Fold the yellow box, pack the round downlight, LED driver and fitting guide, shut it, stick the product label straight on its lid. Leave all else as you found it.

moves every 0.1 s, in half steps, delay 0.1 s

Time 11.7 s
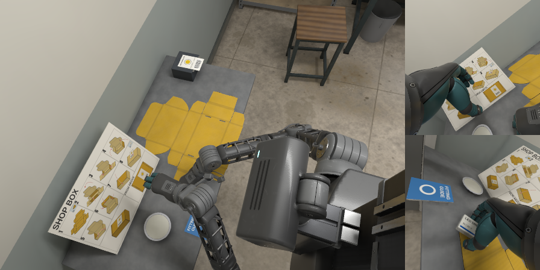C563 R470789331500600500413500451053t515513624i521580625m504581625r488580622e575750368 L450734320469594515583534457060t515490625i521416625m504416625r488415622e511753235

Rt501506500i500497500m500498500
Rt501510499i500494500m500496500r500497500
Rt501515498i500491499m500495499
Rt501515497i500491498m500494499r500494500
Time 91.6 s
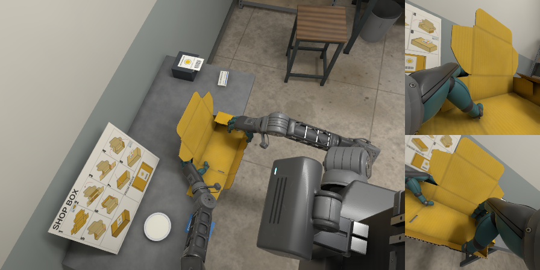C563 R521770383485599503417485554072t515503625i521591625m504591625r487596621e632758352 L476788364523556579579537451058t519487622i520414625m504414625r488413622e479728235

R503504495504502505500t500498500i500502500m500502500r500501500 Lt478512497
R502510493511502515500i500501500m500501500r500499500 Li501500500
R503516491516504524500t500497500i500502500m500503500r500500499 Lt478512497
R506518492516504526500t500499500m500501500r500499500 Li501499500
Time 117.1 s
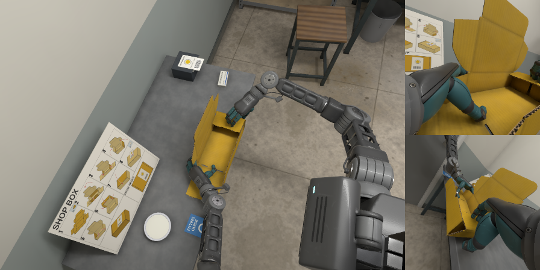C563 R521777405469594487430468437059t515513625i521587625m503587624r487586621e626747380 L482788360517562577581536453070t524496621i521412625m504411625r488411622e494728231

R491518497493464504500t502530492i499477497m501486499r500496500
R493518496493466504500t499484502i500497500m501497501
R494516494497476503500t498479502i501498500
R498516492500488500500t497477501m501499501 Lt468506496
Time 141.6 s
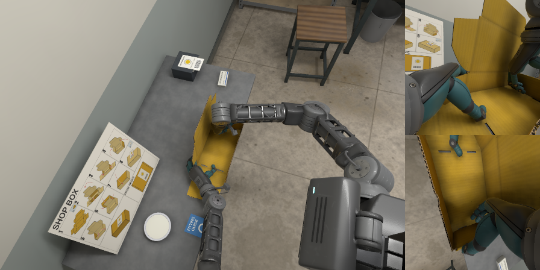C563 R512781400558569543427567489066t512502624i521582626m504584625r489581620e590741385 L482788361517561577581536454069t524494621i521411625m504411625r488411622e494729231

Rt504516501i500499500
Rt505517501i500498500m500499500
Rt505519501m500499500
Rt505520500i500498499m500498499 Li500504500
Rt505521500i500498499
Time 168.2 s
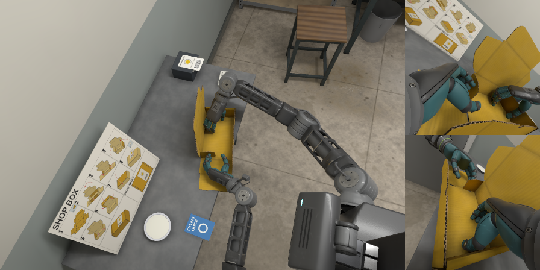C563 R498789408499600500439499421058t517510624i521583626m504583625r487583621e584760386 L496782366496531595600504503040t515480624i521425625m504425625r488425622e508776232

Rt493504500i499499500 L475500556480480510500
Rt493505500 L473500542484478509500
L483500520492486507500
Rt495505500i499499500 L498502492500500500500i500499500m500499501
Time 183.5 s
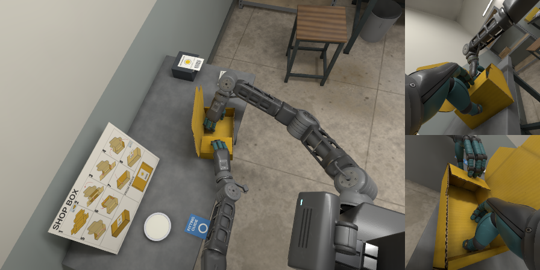C563 R498789408499600500440500420057t515511624i521582625m504583625r487583621e584760386 L498777368474573564493564424053t515488625i521418625m504420626r487419622e493724236

L497512503465510490500t500493499i500504500m500502499e554420546
L499510502467510489500e542452535
L500508500479506494500t500493500i500505500m500503500r500503500
Lt500503500i500501500m501500500r500497500
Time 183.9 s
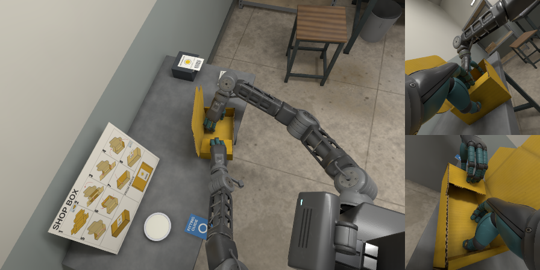C563 R498789408499600500440500420057t515511624i521582625m504583625r487583621e584760386 L497779369483586548492548412045t515481624i521421625m504422625r487425622e503706245

Li500501500m500499500r500496500
Rm499500500 Lt500505500
Rt500505500 L503504497498500499500t500499500i499500500m500502500r500501500
L503508495493502496500t500493500i500503500m500502500r500505500
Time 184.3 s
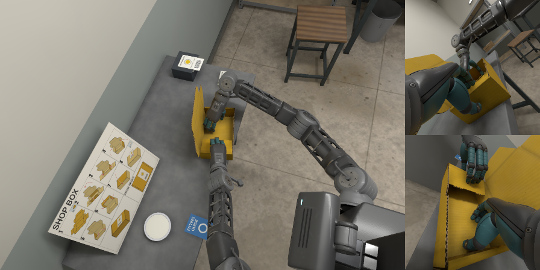C563 R498789408499600500440500420057t515511624i521582625m504583625r487583621e584760386 L497779369483586547492547412048t515485624i521421625m504422625r487422622e504705246

L501516496486504494500t500492500i500504500
Rt500505501m500500501 L500522494481504491500t500493500i500505500m500502500r500504500
L500524494479504492500t500495500i500505500m500503500r500503500
Ri500500501 L500522494481504491500
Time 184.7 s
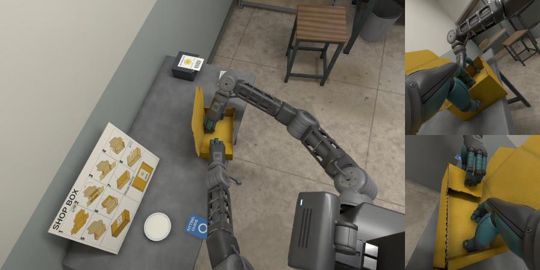C563 R498789408499600500440500420056t515511625i521582625m504583625r487583621e584760386 L497782369488591539492538408039t515478624i521424625m504424625r487427622e505705247

Rt500505500 L500522494481504491500t500496499i500505499m500504499r500503500
Ri499500500 L502520491483502493500t500496499i500505499r500501500e503514510
Ri499501500 L502516491484502494500i500505499m500504499r500502500e500516508
L501514489486502496500t501496499i500504500m500503500r500502499
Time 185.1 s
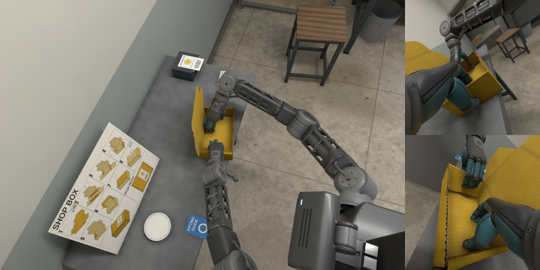C563 R498789408499600500440500420056t515511625i521582626m504583626r487583621e584760386 L496785368494596528491528404031t515474623i521428625m504427624r487429622e506707250

Rm501500500 L501514489487502498500t500495499i500504500
Ri500501500 L501512489489500497500t500495499i500505500m500502500
L501512489489500497500t500494499i500505499m500503500
Rt500504499i500500499 L501510489489500497500t501494499i500506499m500504500e499514504
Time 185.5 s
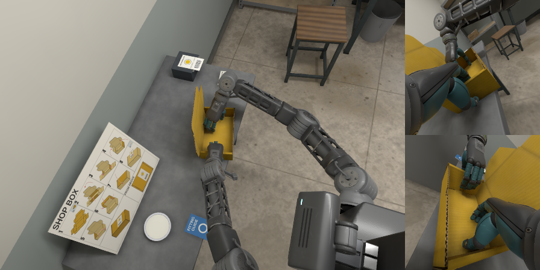C563 R498789408499600500440500420056t515512625i521583626m504583626r487583621e584760386 L496787367496598520491520402024t515469622i521430625m504430624r487430621e507709252

L501512489489502497500t501494499i500507499e499516504
Rt500503500 L501512489487502498500t501493498i500508498m500505499e505514509
Ri499500500 L501512489484500501500t500492498i500510498m500506499r500502500e511510515
Rm499500500 L502512491482500501500t500492498
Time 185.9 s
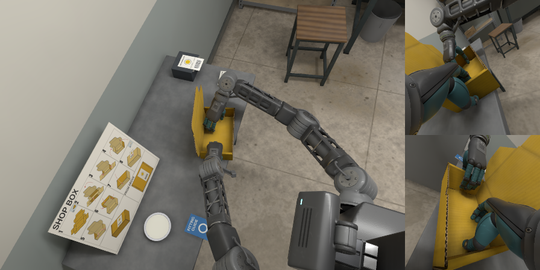C563 R498790409499600500440500420057t516511624i521583625m505583625r487583621e584760386 L496787367498599514491513401021t516467622i521430625m504430625r487430621e508711253

Rm499499500 L502512491480500502500t500491497i500510498
Rt499503500 L506510492480502502500t501489497i499511498m500506499r501502500e514526519
L503510491480500502500t501487496e503542511
Rt499502500 L500512487t501486495r500502500e492542500
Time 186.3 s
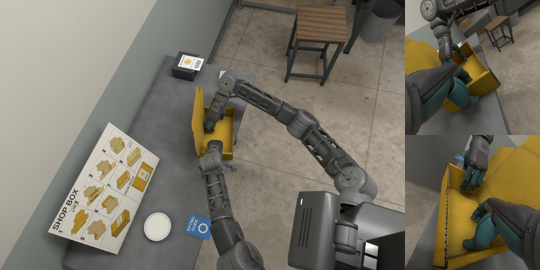C563 R498790409499600501440500420056t516512624i521583625m504583625r487583621e584760386 L496786368496600502490502401021t516467623i521431625m504431625r488431621e511713256

L500512485498498499500t501485494i500512497m501506498r500502500e484522490
Ri500499501m499499501 L499512484504500499500t501484494m501507498e481508485
L499510484506500498500t501483493i500513497r500503499e480504481
L502510485508500500500t501483493e478504482
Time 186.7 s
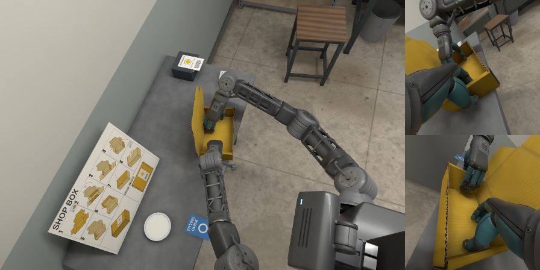C563 R498790408499600500440500420056t516511624i520583625m504583625r487583621e584760386 L496786367497600503491502400019t516466623i521432625m504432624r488432621e508718255

Rt499502501 L500508485508500500500t501482493i500514496m500507498r500503499e479504479
L500508487508500500500t502481493m500508498e482506481
Ri501500500 L500508487508500498500t502481492i499516495r500504499e482510482
Le488506489
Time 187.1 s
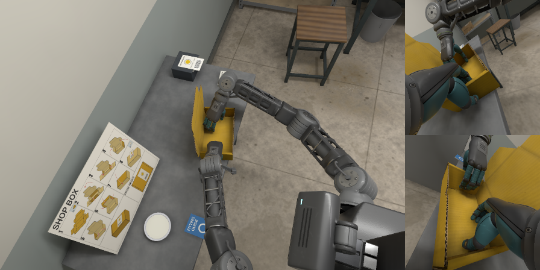C563 R498789408499600500440500420056t516511625i521582626m504582625r487583621e584760386 L496786367497599510491509401019t516465622i521432625m504431625r487432621e504719252

Lt502479491i499516495m500509497
L501506489
Rt498501500 Lt502478491i500518495m501510497r501505499
Ri501501500 Lt503477490
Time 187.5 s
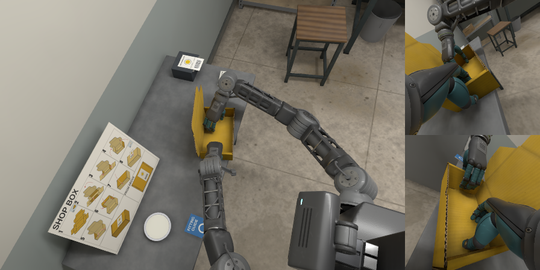C563 R498789408499600501440500420056t516511625i521582625m504582625r487583621e584760386 L496787367498599511490511401018t516465622i521432625m504431625r487432621e503720250

Rm500501500 Lt503476489i499519494m501511496
hold
Lt503472487i499523493m500514496r500505499
Rm501501500
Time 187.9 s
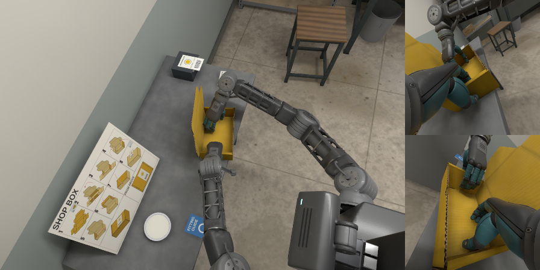C563 R498789408499600501440500420056t516511625i521583625m504583625r487583621e584760386 L496787367498599511490511401017t516464622i520433625m505432624r488433621e503720250

Lt503470486i500522493m500513496r500505499
Lt504469484i499521492m500512496r500504499
Rt498501500 Lt504468483i499519493r500503499
Lt504470483i499518493m500509497r500503500
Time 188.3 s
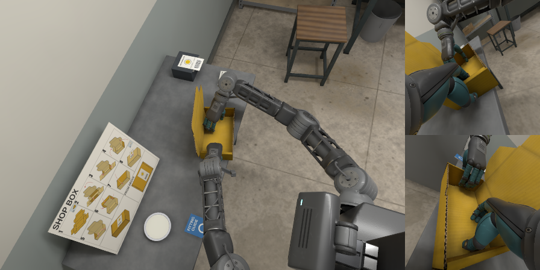C563 R498789408499600501439500420057t515510625i521582625m505583625r487583621e584760386 L496787366498599511491510401004t516459621i521441624m504440623r488438620e503719250

Ri501502501 L501502498504500501500t504469482i499519492m501510496
Rm499501501 L501502496510500499500
Ri501503501 L501502496516500499500t504468482r500503499e478514475
Rm499500500 L500502494518498499500
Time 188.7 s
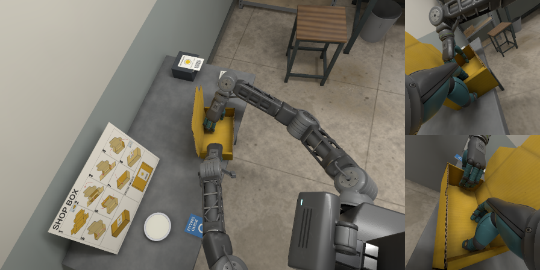C563 R498789408499600500439500420057t515510625i521582626m504583625r487583621e584760386 L496787366498599514490514401003t516459621i519441624m505440624r488439621e502719249

L500500494520498498500
L501500496520500498500e480514475
Ri501504500 L501498496516500497500
Rt499502500 L501498496510500499500t504470483m500511495r501505498
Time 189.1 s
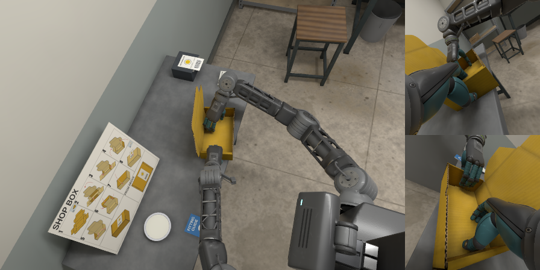C563 R498789408499600500439499420057t515510624i521582626m504583625r487583621e584760386 L496787365499596527491526404003t515458621i519441624m505440624r487438621e498722243

hold
Ri501504500
Rm501499500
Ri501504500
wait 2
Ri501505500 L501500502488498502500i501520491m500512494e509508516
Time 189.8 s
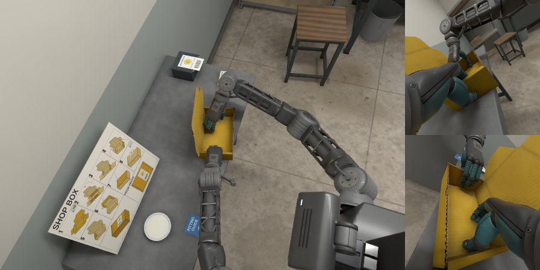C563 R498789408499600500439500420057t515511624i521582625m504583625r487583621e584760386 L496787365499596529490529405003t515458621i519440624m505440624r488438621e496723242

L501502504474498504500
L502506506466498504500e532516543
Rt499502500 L500508506466500504500
L500512506465500502500e548530556
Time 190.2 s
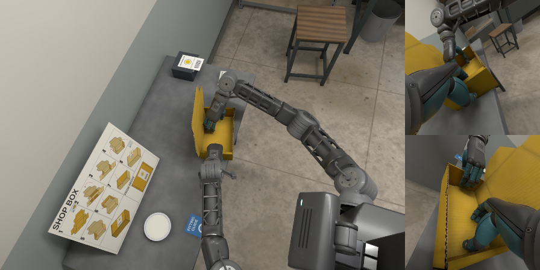C563 R498789408499600501439500420057t515511624i521582625m504583625r487583621e584760386 L496787366497599512491512401003t515459621i519441624m504441624r488439620e500724246

L502516506466500504500e556528560
L502516501478498503500t504468482i501517493r500502500
L501516498
Rm500499500 L501516496496500501500t504466481i501515494m501508497
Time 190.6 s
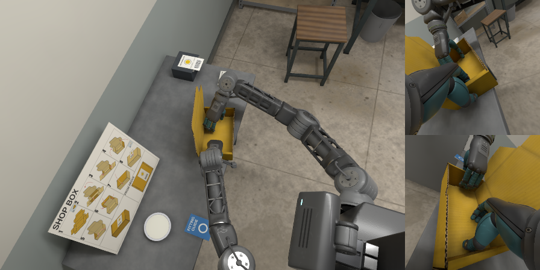C563 R498790408499600500440500420057t515511624i521583625m504583625r487583621e584760386 L496787366496600495491494401003t515461622i519443623m504443623r488442620e508728256

Rm499499500
Lr500502499
Lt505466480i499518492
hold
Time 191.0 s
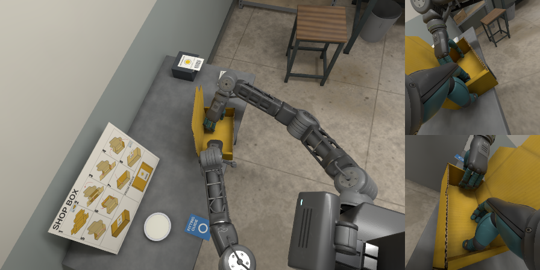C563 R498790408499600500440500420057t515511624i521583625m504583625r487583621e584760386 L496787366496600494490494401003t516461622i521443623m505442623r488442620e509728257

L503516495500500500500
Rm500500501 L500514494504500499500
L500512494506498498500t504472485i503514494m500506498r500501500e484512488
Re501512496 L500512494506498500500t503479491i503510497m500503499r500500501e485518484
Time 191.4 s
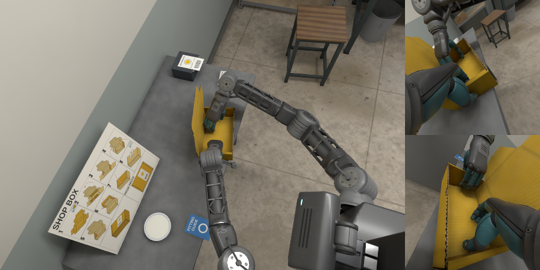C563 R498790408499600500440500420057t515511624i521583625m504583625r487583621e584760386 L496787366496600496490496401003t515461622i517443623m505442623r488442620e508728256

L500510494506500500500t501489496i501505498m500502499e485518486
L502510493506500500500t499500500i497501500m500501500r500501499e486518488
Re504502501 L502510493506500498500t499502500i497499500m500499500r500499499
Rt499502501i500503501m501500501 L502508493508500498500t499503500i498497500m500496500r500496499
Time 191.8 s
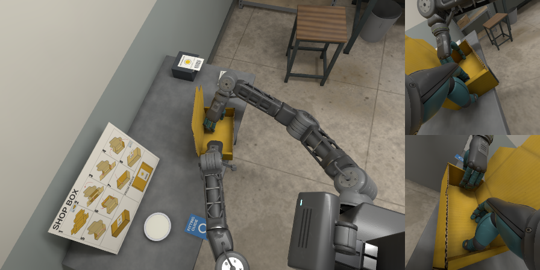C563 R498789408499600500440500420057t515511624i521584625m504583625r487583621e584761385 L496787366496600501491500400006t516463623i519442624m505442623r488441620e505730253

L502504493i499497500r500496500e490510488
Lr500498500e495510491
L503502495500500500500t500504500r500499501
Rm500501500 Lt500505501i502499501m500499501r500498501
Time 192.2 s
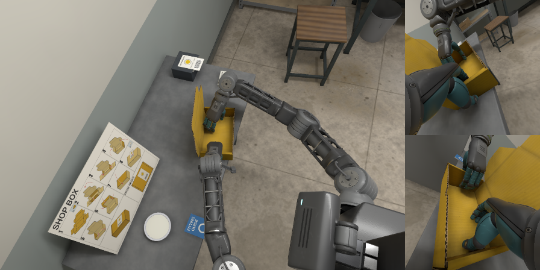C563 R498789408499600500440500420057t515511625i521584626m504582626r487583621e584759386 L496788366497600504491503401012t515465622i517439624m504438623r488438620e503733251

Ri500502500 Lt500505502i502497501m500498502
L503496495t500504501i503496501m500497501r500497501
L503462495496500501500t500503501m500497501
Rt499501500i500502499 L503426497492498500500
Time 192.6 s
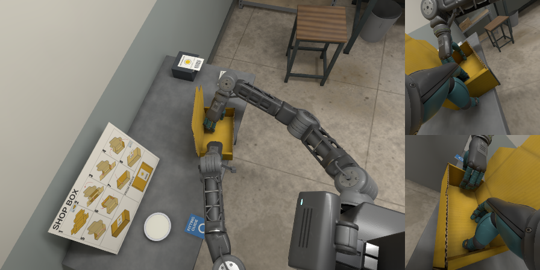C563 R498789408499600500440500420057t515511625i521584626m504583626r487583621e584759386 L496787366497600504491503401021t515471624i520436625m504436625r488435621e503732251

Ri500501499m500501500 L502420501494488500500r500499500
L503440503500476500500i500499500
Rt499501500m500501500 L503462503506468500500
L503476503508464500500e493484492
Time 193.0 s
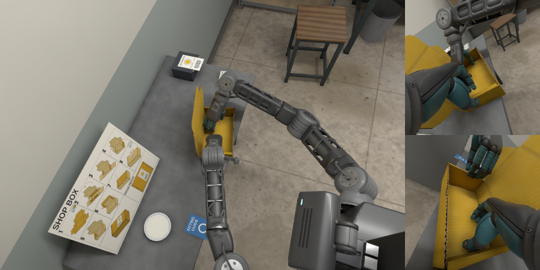C563 R498789408499600501440500420057t515511625i521584625m504583625r487583621e584759386 L496772367496600501501501400024t515473624i521434625m504434625r488434621e505725252

L503488503510464499500e493494490
Rt499501500i499500500 L506492505510464499500t500498500e496498493
L505494503510464499500t500499500i500501500e497498497
L505498503508464500500i501500500
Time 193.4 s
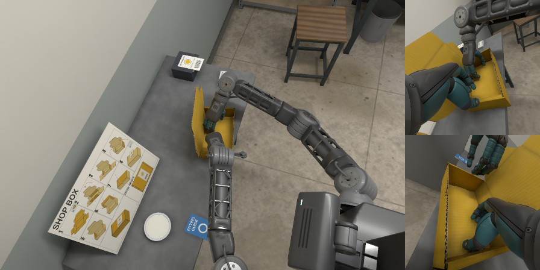C563 R498790408499600501440500420058t515511624i521584625m504582625r487583621e584760386 L496769369495600507526508404023t515472624i521434625m504434625r488434621e503722251

Ri500499501 L505502503508464500500i500501500m500501500
L505500503509468502500e506502505
L504500499506478500500
Rt500502500
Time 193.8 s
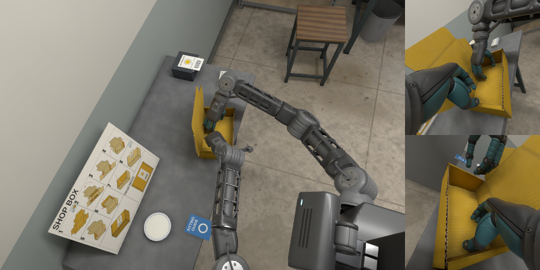C563 R498789408499600500440500420058t515510624i521584625m504583625r487583621e584760386 L497768371493599512547514413022t515471624i521435625m504435625r488434621e504721251

Ri500499500
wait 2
Ri500498500 L499508496
Rm500501501 L495514497
L493516498
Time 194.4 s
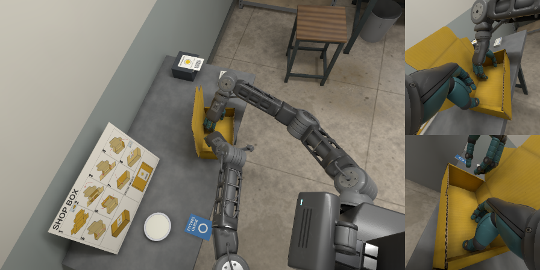C563 R498790408499600500440500420058t515510624i521584625m504583625r487583621e584760386 L497769371493599513549515414022t515471624i521435625m504435625r488434621e504722252

L495516497
Rt500503501 L499518496
Ri500498501 L501522496e498524501
L501522496e498530501
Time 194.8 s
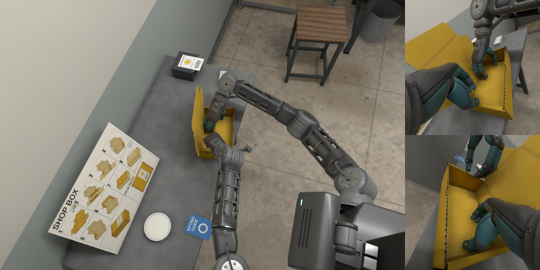C563 R498789408499600500440500420058t515510624i521583625m504583625r487583621e584760386 L495772371493599513549514414022t515471624i521435625m504435625r488434621e504724252

L500528494e498530499
Rt500503500 L500534494t500503501
Ri500497500 L500538492
L500538492t500505502
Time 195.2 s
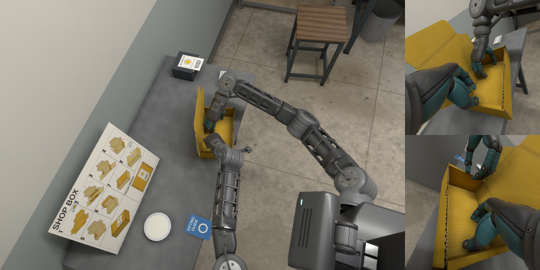C563 R498789408499600500440500420058t515511625i521583626m504583626r487583621e584760386 L496773371493599513549515414019t515468623i521435625m504435625r488434621e504727252

Lt501506502
Ri500497499 Lt501507502
Rm499501500r501501500 Lt501508503
Lt501509503
Rt499503500 Lt501510503
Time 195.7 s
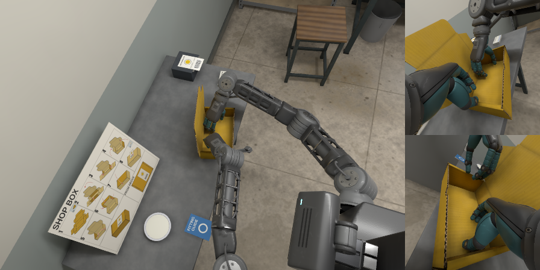C563 R498789408499600501440500420056t516511624i521581625m504583625r488583621e584760386 L496773371493599512549514414018t514468623i521435625m504435625r488434621e504728252

L498538492t502510503
L498530492t502511503
Ri499500500m499500500 L498516492t502512503
Ri499500501 L500502494
L502488493t500513503
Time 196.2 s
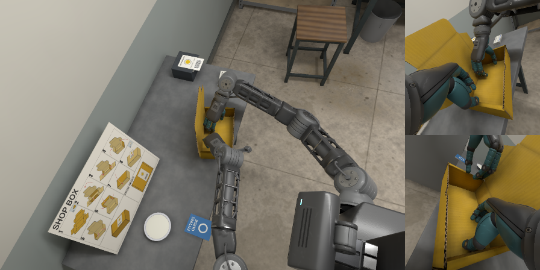C563 R498790408499600501440500420057t515511624i521581625m504583625r488584621e584760386 L495772371493599512549514414020t516469624i521435625m504435625r488434621e504727252

Ri500501501m500500501 L511474486
L522460475t499504500
Rm501499500 L531454465t499494499
Ri500502500 L538454461t499492498e481464470
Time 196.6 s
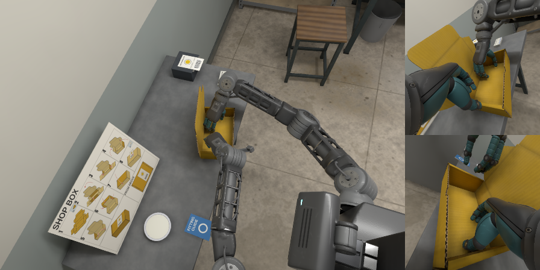C563 R498789408499600500440499420056t515511624i521581626m504583625r488584621e584760386 L498766368493599513549515414031t516480626i521435625m504435625r488434621e503725250

L529464466t499493498
Ri500503500 Lt500496499
L506498492
Rt500503500
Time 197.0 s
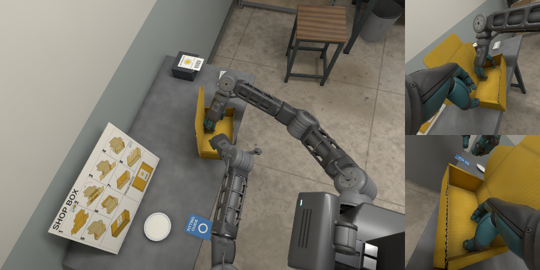C563 R498789408499600500440500420056t515511624i521581625m504583625r488584621e584760386 L502760364493599513549515414023t515472624i521435625m504435625r488434621e500720246

hold
Ri501503500
L498502494
Ri501504500 L490500488
L479498479502496499500
L466496471504494499500
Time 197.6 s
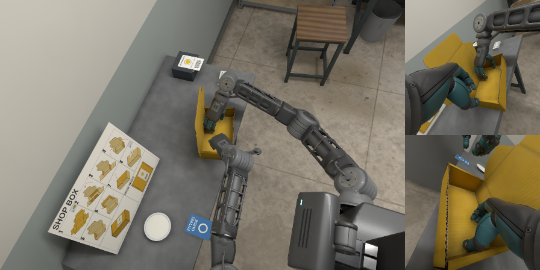C563 R498789408499600500440500420056t515511624i521582625m504583625r488584621e584760386 L501760363493599513549514414022t515472624i521435625m504435625r488434621e499720246

L455494463504492501500e474510462
Rt500502501 L444492454506490500500e469514453
Rm499499501 L435490444506488500500e466518441
Ri500504501 L425490433507486502500e464516436
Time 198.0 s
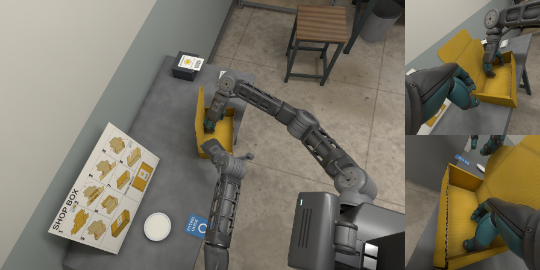C563 R498789408499600500440500420056t515511624i521582625m504583625r488584621e584760386 L493758358492598516553518417022t515472624i521435625m504435625r488434621e495721239

L418488422509484502500r500501500e463520426
Rt500502500 L415488413509484502500e464522415
Re503510497 L412486401509482503500
L411484391510480505500
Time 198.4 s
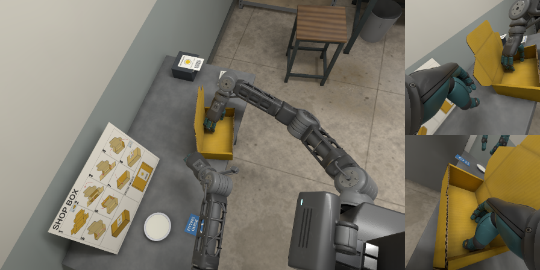C563 R498789408499600500440500420057t515511625i521584626m504583626r488584621e584759386 L477755344489597521561523425022t515472624i521435625m504435625r488434621e487725224

L412486382511478507500
Rt501501500i500502500 L416482375511478509500
R502504493500500500500m500499500 L502502491500500500500
hold
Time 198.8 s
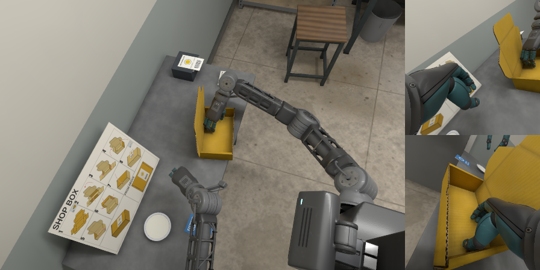C563 R498789409499600500440499420057t515512624i521585626m504583626r488584621e584760386 L466753332485596524566528431022t515472624i521435625m504435625r488435621e484728212

R502504491i500500499m500499499
Rt499499500i500498499 L497506490
Rm500501500
Rt499499500 L501502496
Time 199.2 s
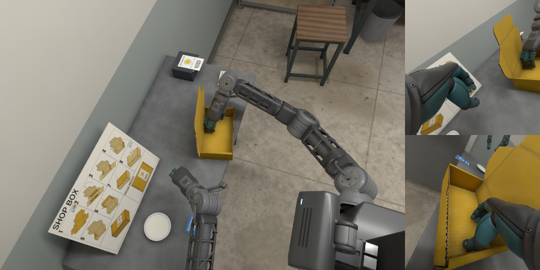C563 R498789409499600500440500420056t516512625i521584625m504582625r488584621e584760386 L466753332485596525566529431022t515472624i521435625m504435625r488435621e484728211

L502500501
L504498507500500500500
L503500511
Rt501502500 L505500509
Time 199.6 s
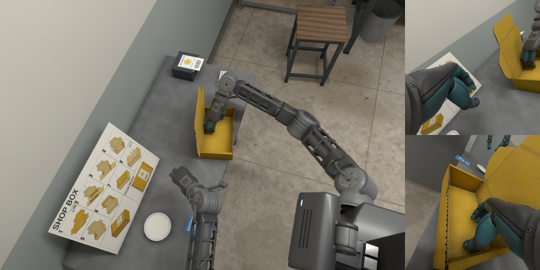C563 R498789408499600500440500420059t514509624i521583625m504583625r488584621e584760386 L467752332485596525567528431022t515472624i521435625m504435625r488435621e484727213

Rt502502500
Rt502502500
Rt502502500
L501494502
Rt502502500m501499500 L500468513499502504500
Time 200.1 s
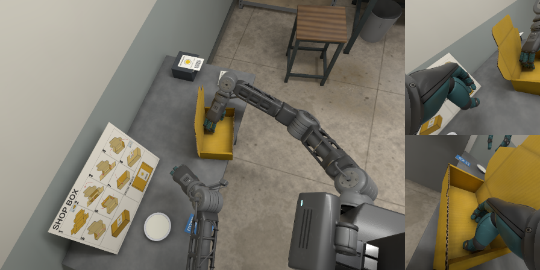C563 R498789408499600500440500420058t514510624i521583625m504583625r488584621e584760386 L467752334485596525566529431022t515472624i521435625m504435625r488435621e484727214

Rt502502500 L497440524500504508500
L497424530501504510500
Rt502502500 L496424528501504510500
L504424528503504510500e513458529
